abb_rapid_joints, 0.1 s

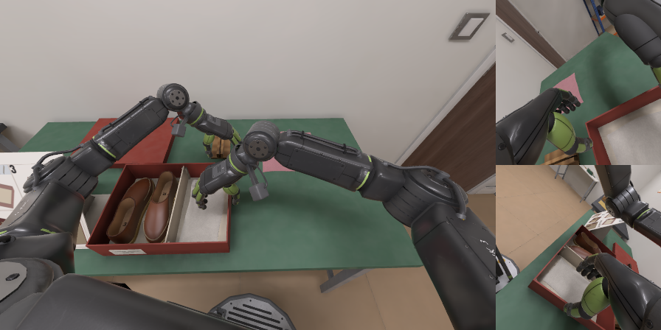R joints 73 5 -81 93 89 -64 -26, 336 159 159, 0 0 -100, -34 94 0, 66, tips 15 6 125, 21 88 125, 4 86 126, -13 85 122, -28 91 108. L joints 54 47 -46 90 89 -75 -39, 511 209 157, -1 -1 -100, -35 94 -1, 66, tips 15 -6 124, 21 -88 125, 4 -87 126, -13 -87 122, -27 -89 109. Torso joints 453. Base. Head 14 49. Camera 99 22 619, 63 16 -76, 25 -97 0
T_ROB_R: MoveAbsJ [73.0,4.8,-81.4,93.4,88.8,-64.0,-26.3], vmax, fine, tool0;
T_ROB_R: g_MoveTo 66.3;
T_ROB_R: Set_thumb [15.0,5.9,124.5];
T_ROB_R: Set_index [21.0,88.2,125.3];
T_ROB_R: Set_middle [3.8,86.2,125.6];
T_ROB_R: Set_ring [-12.8,85.5,122.4];
T_ROB_R: Set_little [-28.0,91.4,108.5];
T_ROB_L: MoveAbsJ [53.8,46.8,-46.0,89.8,89.1,-75.2,-39.2], vmax, fine, tool0;
T_ROB_L: g_MoveTo 66.5;
T_ROB_L: Set_thumb [15.0,-6.1,124.3];
T_ROB_L: Set_index [21.3,-88.4,125.5];
T_ROB_L: Set_middle [4.1,-86.7,125.6];
T_ROB_L: Set_ring [-12.6,-87.2,121.7];
T_ROB_L: Set_little [-27.2,-89.4,109.1];
Set_torso [453.2];
Set_base [0.0,0.0,0.0];
Set_head [14.2,49.3];

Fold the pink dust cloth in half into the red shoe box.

T_ROB_R: MoveAbsJ [72.0,8.4,-79.2,89.0,94.2,-67.5,-38.8], vmax, fine, tool0;
T_ROB_R: g_MoveTo 69.1;
T_ROB_R: Set_thumb [15.1,4.5,124.4];
T_ROB_R: Set_index [21.0,89.1,125.2];
T_ROB_R: Set_middle [3.8,89.0,124.8];
T_ROB_R: Set_ring [-12.8,89.6,121.2];
T_ROB_R: Set_little [-28.4,91.3,108.4];
T_ROB_L: MoveAbsJ [56.8,39.3,-48.2,82.2,83.4,-72.7,-35.7], vmax, fine, tool0;
T_ROB_L: g_MoveTo 69.8;
T_ROB_L: Set_thumb [15.1,-4.8,124.2];
T_ROB_L: Set_index [21.2,-88.8,125.3];
T_ROB_L: Set_middle [4.1,-88.2,125.5];
T_ROB_L: Set_ring [-12.6,-90.0,121.8];
T_ROB_L: Set_little [-27.3,-91.6,108.2];
Set_base [-0.1,0.1,0.0];
